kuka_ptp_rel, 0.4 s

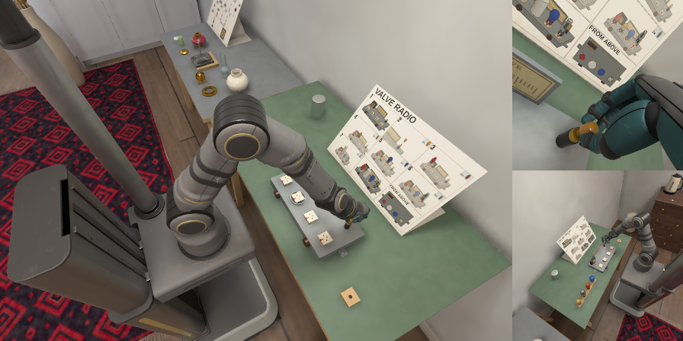R joints 14 24 -7 124 131 8 -134, 485 -138 96, 0 1 -100, 97 -25 -1, 6, tips 11 29 104, 20 48 106, 4 47 105. Torso joints 586. Base. Camera 107 -347 835, 22 55 -81, 90 -43 -5

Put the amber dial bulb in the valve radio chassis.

PTP_REL {A1 -35.99, A2 10.96, A3 -30.23, A4 -3.08, A5 24.72, A6 -12.26, A7 17.33}
GRIP(0.0)
